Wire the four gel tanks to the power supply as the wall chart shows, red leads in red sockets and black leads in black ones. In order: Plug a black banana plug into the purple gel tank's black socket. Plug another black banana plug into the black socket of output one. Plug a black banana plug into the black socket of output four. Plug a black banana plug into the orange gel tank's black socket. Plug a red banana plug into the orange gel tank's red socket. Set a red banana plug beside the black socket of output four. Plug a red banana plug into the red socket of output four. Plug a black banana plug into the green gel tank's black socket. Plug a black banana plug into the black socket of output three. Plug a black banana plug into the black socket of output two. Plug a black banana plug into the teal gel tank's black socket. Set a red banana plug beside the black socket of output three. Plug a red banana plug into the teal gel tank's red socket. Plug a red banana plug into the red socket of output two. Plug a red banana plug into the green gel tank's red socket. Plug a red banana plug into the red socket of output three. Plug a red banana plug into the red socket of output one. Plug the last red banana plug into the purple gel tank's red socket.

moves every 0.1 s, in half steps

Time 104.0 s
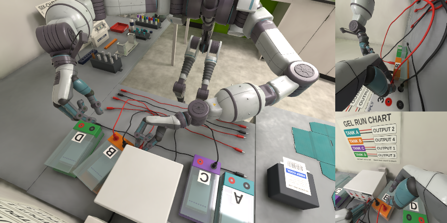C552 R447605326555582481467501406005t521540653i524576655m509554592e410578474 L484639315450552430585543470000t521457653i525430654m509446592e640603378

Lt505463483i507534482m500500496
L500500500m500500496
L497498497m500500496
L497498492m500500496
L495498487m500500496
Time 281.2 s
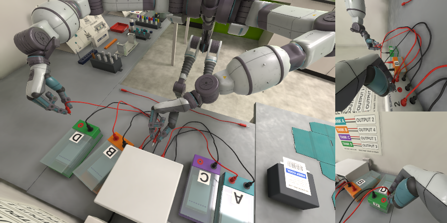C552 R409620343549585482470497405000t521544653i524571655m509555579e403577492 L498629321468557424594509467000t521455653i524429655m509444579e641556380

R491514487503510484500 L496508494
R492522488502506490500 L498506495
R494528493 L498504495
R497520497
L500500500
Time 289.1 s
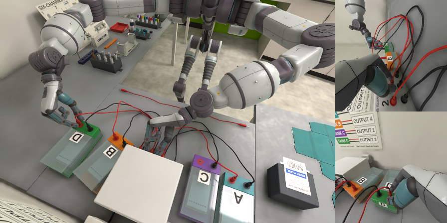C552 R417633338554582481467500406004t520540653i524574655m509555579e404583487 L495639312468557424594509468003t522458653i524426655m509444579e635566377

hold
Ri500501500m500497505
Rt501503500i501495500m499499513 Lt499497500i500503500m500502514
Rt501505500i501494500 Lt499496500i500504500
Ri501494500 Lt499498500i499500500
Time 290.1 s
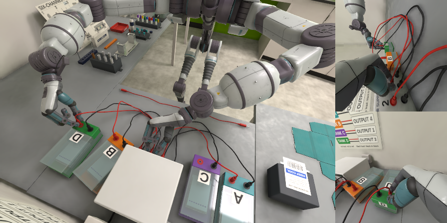C552 R417633338554582481467500406000t520544652i525570655m508554588e404583487 L495639312468557424594509468000t522454652i524429654m509446588e635566377

R501508498m500500496 L496500494m500500496
R501518498m500500496e501500498 L495500487m500500496
R498526499t507537483m500500496 L495500482
R499532497 L494502480t505465484m500500496
R501540498m500500496 L495504478
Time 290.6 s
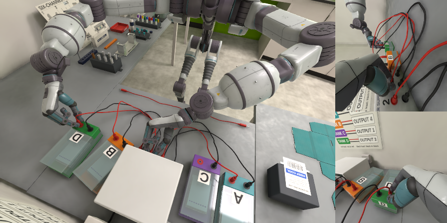C552 R417635338554581480467499406000t520544652i525570655m508554582e405583487 L494639310468557424594509467000t522454652i524428654m509446582e633566377

R501544498 L494504475
R501540498 L496502476m500499498
Rt506536484m500501498 L496504476
hold
hold
R501526498t502519493i503480492 L496504485t501481493i503519493
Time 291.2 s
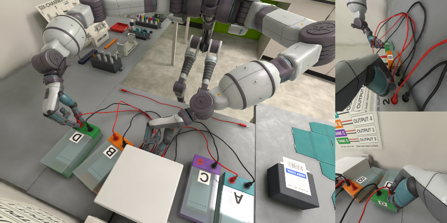C552 R417635338555581479467499406000t521545652i525570655m509555579e405584487 L494639310468557425594509467000t523454652i525429654m509445579e632565377

R499514497t500501500i500499500m500499501 L498504495t499500500i500501500
R499506497t500499500i500501500 L498506499t500501500i500499500
R501498498 L499504502
R497492501t500501499 L503500508t501500500
R492484503t501500500i500501500 L505492513i500499500
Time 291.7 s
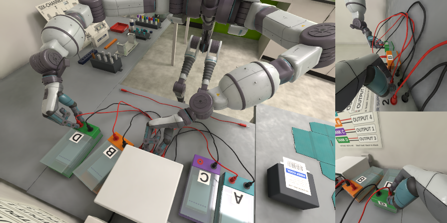C552 R417635338555582481467500406001t520541653i525572655m509554580e404584487 L494639310468557424594509468001t522457653i524426655m509445579e634566377

R487474505t501498499i500503499e498486504 L508480521t501501499i500498499
R481464507i500504499e498480504 L513470528
R476450509503500503500t500498500i499504500m500500502 L519460540500498500500t500502500i500499500m500500502
R472438513505500509500t500500501m500500507 L525448547500492500500t499502501
R472424518506500520500m500499504 L530440558500482500500m500501508e534450518
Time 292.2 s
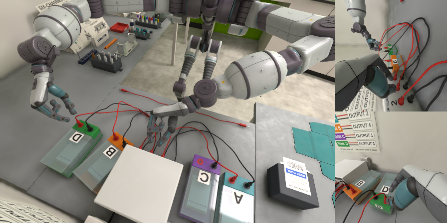C552 R411623340552583482467500406006t521539652i524577655m509554582e404578488 L498630319470557423595509470004t523459653i524424654m509445581e641559380

R472418522508502530500m500500508 L539436564500470500500i499499500m500501505e533448520
R480418533511502534500 L548438564500464500500m500503506e531456519
R490428541513500535500m500501506 L557448557501462498500t499500500m500502505
R507446552512500536500 L564462552501462498500
R522466561512502536500m500500502e494458546 L570474544501462498500
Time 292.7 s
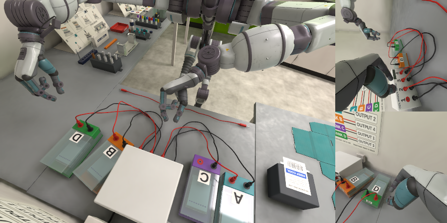C552 R406604351524596490466499406005t521540653i524577655m509554591e403563495 L513615335495557418600509501004t522460653i524423654m509448590e650548384

R537486563511502534500e495462544 L574482536501460498500m500499502
R544498562511500534500m500500501 L576488531501460498500
R548510558513500535500 L576496526501460498500m500499502e509482509
R550516554513500535500 L576502522501460498500m500499501e506490505
R551520552513500535500e499500506 L576506517499460497500e511518496
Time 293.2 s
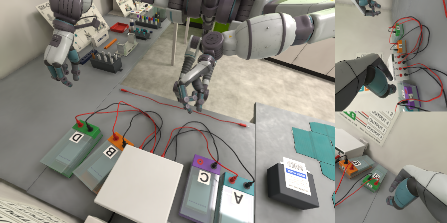C552 R415604366495600498465496406005t521540653i524577655m509554593e402556505 L533612343521558421594509532004t521460653i524423654m509447592e655545387

R552524550513500535500e499506497 L577508516499460497500e510530493
R553528551515502534500 L577510514501460498500e508518497
R553528551515502534500 L577512514501460498500e503508499
R553530551513500535500 L580514513500460496500e503504499
R554534549513500535500 L581516511502460496500e506502501
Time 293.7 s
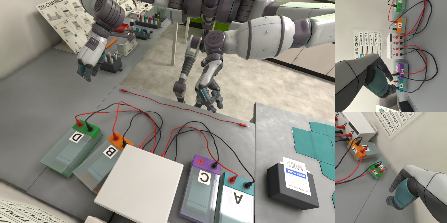C552 R428610382460591509466494406005t521540653i524577655m509554593e403555503 L558615349550558436575508565005t521460653i524423654m509446592e659550387

R554538549513502535500 L582518509501460498500e508506502
R556542550514502535500 L584522508501460498500e510508502
R555546552515502534500 L588526510501460498500e514506504
R555550552515502534500 L589528508499460497500e518508504
R555558552513502535500 L591538509499462497500e524518505
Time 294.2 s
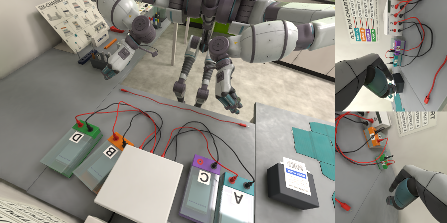C552 R441620397434573518466493406005t521540653i524577655m509554593e407552491 L582621353569558457547508588005t521460653i524423654m509446592e664552389

R554566549514502533500 L587548507501464498500e527530504
R544570538511502523500 L570556506501476498500e525538503
R529572527508500512500e523520440 L549562503501488498500e519536502
R515564516504500506500e517516459 L525558503501494498500e507530494
R506546507e510514474 L508544502e494522493
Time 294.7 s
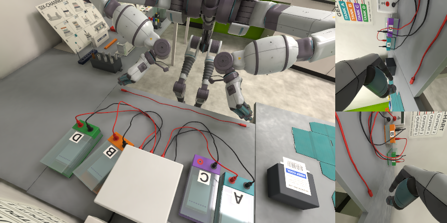C552 R450637406421558523467492406005t521540653i524577655m509554593e414556473 L599636355576558472530507595005t521460653i524423654m509446592e670560389

R501526503 L502526501
hold
hold
R502500501
hold
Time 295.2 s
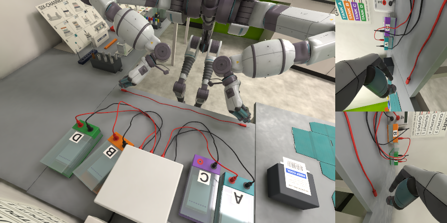C552 R450640406421557523467493406005t521540653i524577655m509554593e414557472 L599639355577558472530507595005t521460653i524423654m509446592e669562389

hold
R500520500 L499516502500502500500
R499538502502502501500 L499528502
R499530502 L500534500500504500500
R499514497 L500534500500504500500
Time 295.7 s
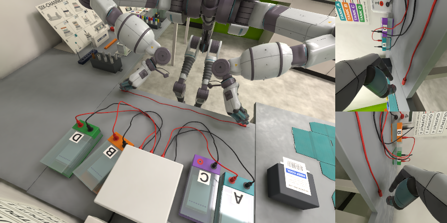C552 R450645407421557524466494406005t521540653i524577655m509554593e415561470 L599644355576558471531507595005t521460653i524423654m509446592e669565388

R500520500e504506491 L501534503500504500500e493512492
R501536503e504514486 L500532504e492512494
R499538502 L497530501e492512494
R500530500 L500528500
R500520500 L500520500
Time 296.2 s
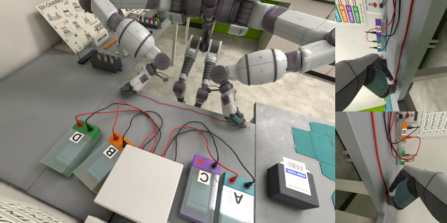C552 R450652407421557524466493406005t521540653i524577655m509554593e416564467 L599652355576558469533507594005t521460653i524423654m509446592e667569387

R502514501 L500514500
hold
R500504500t502499500 L500504500500502500500t501501500
Ri500499500 Lt502501500
Rt502499501 Li500500501
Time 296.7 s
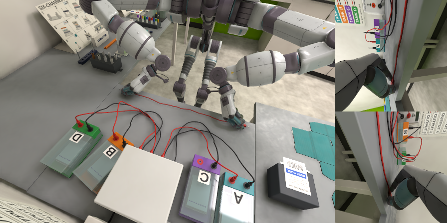C552 R450654407421557524466493406005t520540653i524577655m509554593e416565466 L599654356576557469534507594004t520460653i524423654m509446592e667570386

Rt503499501i500499500 Lt502496499i500503499
R498502499 L501500498t502490498i501508498m500500497
R498500499 L501498498t503487497i502512496m500501496
Rt504498501i500499500 Li502509497m500500496
Lt500498500i500502500m500500496
R499500502 Lt500501500i500498500m500500496
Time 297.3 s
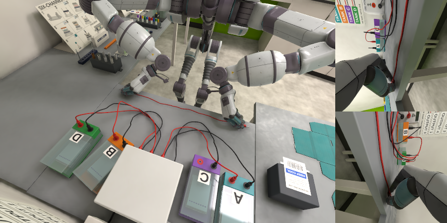C552 R450654407421557524466494406005t520540653i524576655m509554593e416565466 L599654355576558469534507594000t521455652i524427654m509446588e667569386

Lm500500496
Rt504498500 Lm500499498
Li499500501m500499501
Lt501498500i500502500
Li500504500m500500499
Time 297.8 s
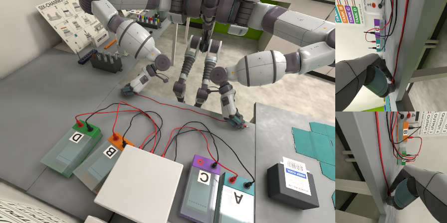C552 R450654407421557524466494406005t521540653i524576655m509554593e416565467 L599654355576558469534507594000t521456652i524425654m509446585e667569386

L500502500i500502499
Lt500499500i500501500m500500499
hold
Rt502500501i500498500 Lt500498500i500502500m500500501
Rt501504500i501494500 Lt501496499i501505499m500500499
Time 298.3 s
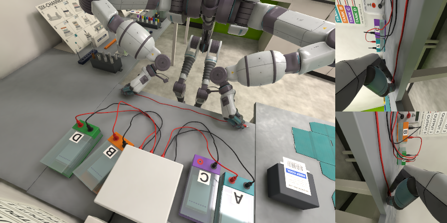C552 R450654407421557524466494406005t521540653i524576655m509554593e416565467 L599654355576558469534507594000t521455653i524426655m509446584e667570386

Lm500499498
Rt501506500i501494500 Lt501495499i501506499m500500497
Rt500501500i500498499 Lt501494498i501507498m500499497
Rt501506498i501493497m500500499 Lt501492498i501508497m500499497
Rt502511496i502487495m500499496 Lt501491497i501510496
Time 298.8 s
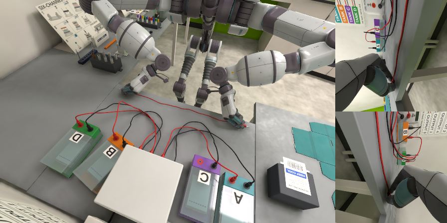C552 R450654407421557524466493406000t521543653i524571655m509554593e416565467 L599654355576558469534507594000t521454652i524427654m509444580e667570386

Rt502513496i502485495 Lt502489497i502511497
Rt502514496i503484495m500500496 Lt502488496i502512496m500500499
Rm500500496 Lt502488496i502513496
Rm500500496 Lt502487496
Rm500500496
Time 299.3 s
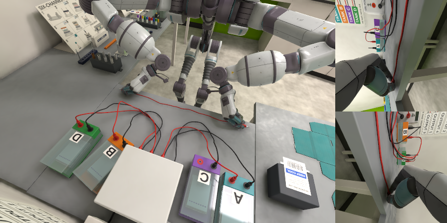C552 R450654407421557524466493406000t521544653i525570655m509554586e416565467 L599654355576558469534507594000t521453652i524427654m509444579e667570386

hold
Rm500500496 L500500500
R501496498 L500496500
R503492499 L498490499t502490497i502512496
R503486499t502512496i501488495m500501498 L497486501t501495499i501507498
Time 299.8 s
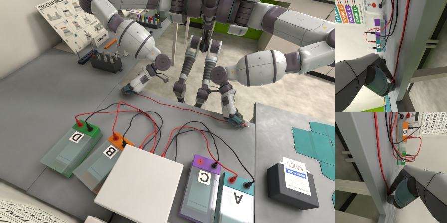C552 R450653407421557524466493406000t521544653i525570655m509554581e416565467 L599653355576558469534507594000t521453652i524427654m509444579e667569387

R503484499t502507498i501493497 L497484501t501496499i501505499
R502488501t502506498i501494498m500502498 L497488501
R500496500
Lt501494498i500506498
hold
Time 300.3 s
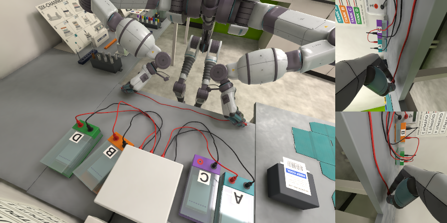C552 R450651406422557524466493406000t521543653i525570655m509556578e415564467 L598650356576558469534507594000t521454653i524427655m509444579e667568387

R503498499 L500498500
R505484498e503484497 L496486500e496488498
R510468493 L492470498e496480500
R520458485 L487458494501500503500
R527456479500496500500 L483454490503500503500
